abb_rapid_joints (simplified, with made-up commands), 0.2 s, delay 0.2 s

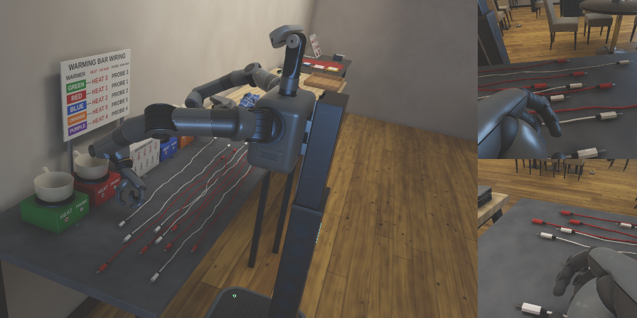R joints 79 66 -114 58 -80 89 21, 502 -507 51, 13 -50 -86, -98 8 -19, 8, tips 18 29 108, 25 64 109, 6 44 75, -13 40 66. L joints 82 57 -112 72 -71 95 48, 465 336 49, 0 51 -86, 97 20 12, 9, tips 18 -29 108, 25 -64 109, 6 -44 75, -13 -41 66. Torso joints 699. Base. Camera -207 1378 827, 25 -88 -41, -93 -33 13
T_ROB_R: MoveAbsJ [79.1,65.8,-114.1,58.4,-80.1,88.7,21.0], v10, fine, tool0;
T_ROB_R: g_MoveTo 8.5;
T_ROB_R: Set_thumb [17.5,28.8,107.7];
T_ROB_R: Set_index [25.5,63.6,108.7];
T_ROB_R: Set_middle [5.6,43.9,74.6];
T_ROB_R: Set_ring [-13.1,40.1,66.4];
T_ROB_L: MoveAbsJ [81.7,56.6,-111.9,71.7,-71.5,94.9,47.7], v10, fine, tool0;
T_ROB_L: g_MoveTo 8.6;
T_ROB_L: Set_thumb [17.6,-28.8,107.7];
T_ROB_L: Set_index [25.5,-63.6,108.7];
T_ROB_L: Set_middle [5.6,-44.1,75.0];
T_ROB_L: Set_ring [-13.2,-40.9,66.2];
Set_torso [698.7];
Set_base [0.0,0.0,0.0];

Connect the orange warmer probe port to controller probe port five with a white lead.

T_ROB_R: MoveAbsJ [78.3,65.2,-114.2,57.0,-80.2,88.4,20.2], v30, fine, tool0;
T_ROB_R: g_MoveTo 8.6;
T_ROB_R: Set_thumb [17.6,28.8,107.9];
T_ROB_R: Set_index [25.5,64.4,108.9];
T_ROB_R: Set_middle [5.6,43.8,74.5];
T_ROB_R: Set_ring [-13.1,40.1,66.2];
T_ROB_L: MoveAbsJ [81.1,57.0,-112.1,71.6,-71.9,94.3,47.1], v20, fine, tool0;
T_ROB_L: g_MoveTo 8.8;
T_ROB_L: Set_thumb [17.4,-28.8,107.9];
T_ROB_L: Set_index [25.5,-64.4,108.9];
T_ROB_L: Set_middle [5.6,-44.3,75.1];
T_ROB_L: Set_ring [-13.2,-39.8,67.2];
Set_base [0.1,0.0,0.0];
